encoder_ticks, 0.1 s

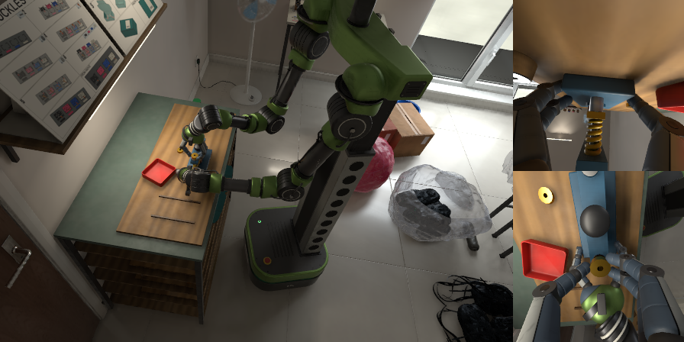R joints -27 14 107 -27 -91 -144, 544 -44 1025, 0 0 -100, -96 30 0, 21, tips 0 -19 145, 12 19 146, -12 20 147. L joints -10 11 81 -132 57 -3, 546 -34 916, -22 -68 -69, 95 -30 -1, 81, tips 0 50 145, 12 -52 146, -12 -45 145. Torso joints 714. Base. Camera 558 919 2082, -19 -62 -76, -98 17 11
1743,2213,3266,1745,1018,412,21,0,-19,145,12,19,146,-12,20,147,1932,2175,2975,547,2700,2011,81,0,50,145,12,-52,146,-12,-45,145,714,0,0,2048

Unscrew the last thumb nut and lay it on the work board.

1748,2234,3285,1747,984,390,6,0,-11,142,12,13,145,-12,14,145,1933,2172,2978,550,2698,2001,85,0,52,145,12,-54,146,-12,-48,145,714,0,0,2048
